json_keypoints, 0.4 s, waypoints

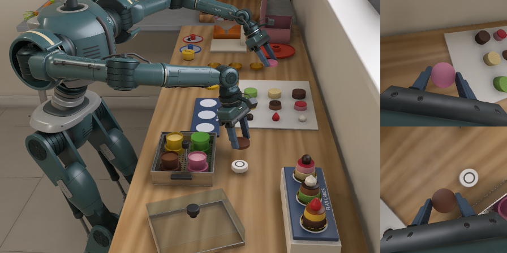R 625 -37 58, 25 -4 -97, -16 -99 0, 57. L 534 556 72, 58 -7 -81, -12 -99 0, 57. Base. Camera 1038 -1208 838, -38 77 -51, 90 43 -4
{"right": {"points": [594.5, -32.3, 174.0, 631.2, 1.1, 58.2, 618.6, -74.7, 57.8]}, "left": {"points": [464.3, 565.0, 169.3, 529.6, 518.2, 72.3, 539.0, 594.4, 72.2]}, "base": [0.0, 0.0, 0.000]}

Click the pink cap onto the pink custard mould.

{"right": {"points": [544.2, -85.5, 245.3, 576.9, -53.8, 129.3, 571.5, -120.6, 128.9]}, "left": {"points": [468.6, 441.0, 203.2, 521.7, 383.9, 106.1, 546.0, 446.4, 105.7]}}
